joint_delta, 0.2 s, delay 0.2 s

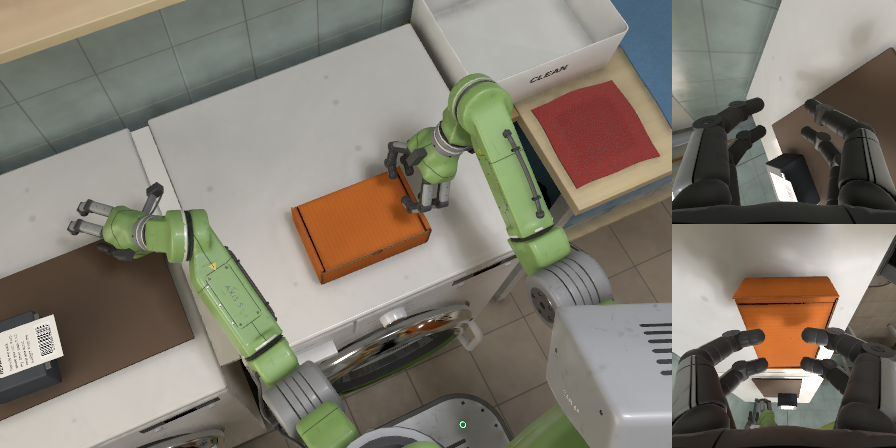R joints -3 -7 72 54 82 -146 -107, 527 -80 127, 5 37 -93, -100 4 -4, 36, tips 18 -26 131, 18 25 130, -18 26 130, -18 -26 130. L joints 12 11 33 65 -10 -74 58, 689 444 112, 56 59 -58, -40 -42 -82, 44, tips 19 30 147, 18 -30 147, -18 -30 147, -18 29 147. Torso joints 721. Base. Camera 103 255 1274, 33 -16 -93, -42 -91 0

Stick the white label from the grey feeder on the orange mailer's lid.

R500501499500499500500501t500500500i500500500m500500500r500500500 L488462510527367317783500t500500500i500500500m500500500r500500500 B500500500
